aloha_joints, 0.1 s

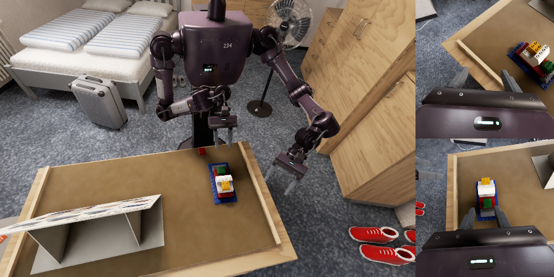R joints 11 6 -35 128 -53 -108 -93, 436 -28 163, 65 -4 -76, -5 -100 1, 44. L joints 43 34 -29 84 -72 -23 -126, 625 140 118, 41 -50 -76, -77 -64 0, 76. Torso joints 732. Base. Camera 888 -215 781, -62 16 -77, 20 98 5
[0.750, 0.595, -0.501, 1.463, -1.265, -0.402, -2.194, 0.69, 0.189, 0.102, -0.613, 2.241, -0.916, -1.890, -1.624, 0.40, 0.732, 0.000, 0.000, 0.000]

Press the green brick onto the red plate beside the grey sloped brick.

[0.752, 0.594, -0.502, 1.460, -1.264, -0.403, -2.195, 0.69, 0.104, 0.060, -0.629, 2.351, -0.887, -1.994, -1.690, 0.40, 0.732, 0.000, 0.000, 0.000]
